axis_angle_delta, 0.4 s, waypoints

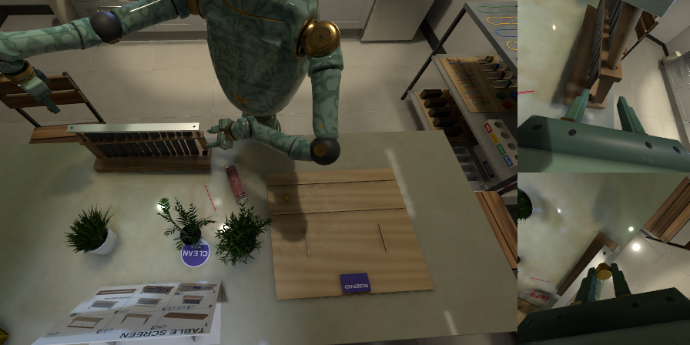R 609 -420 356, 1 1 -100, -8 -100 -1, 26. L 320 -37 143, 21 -75 -63, -84 -47 27, 50. Base. Camera 754 454 1013, -41 -24 -88, -54 84 2

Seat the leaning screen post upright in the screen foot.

right position: 0.0 0.0 0.0; gripper: 0.0
left position: 1.0 -3.0 -2.4; rotation: 0.26 0.51 -0.82 1.3
base: 0.0 0.0 0.0
